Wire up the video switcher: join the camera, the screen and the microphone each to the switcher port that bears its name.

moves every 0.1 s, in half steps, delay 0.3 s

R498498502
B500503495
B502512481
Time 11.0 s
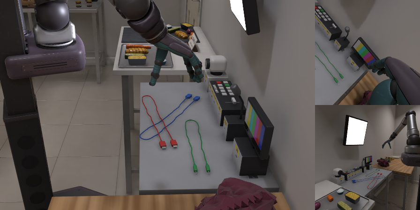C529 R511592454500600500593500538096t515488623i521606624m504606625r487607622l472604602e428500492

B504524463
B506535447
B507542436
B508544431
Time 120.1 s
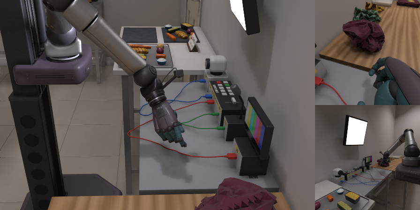C529 R522653474553584507505505400039t515510615i515584616m506544574r490540567l478539560e429546494

done
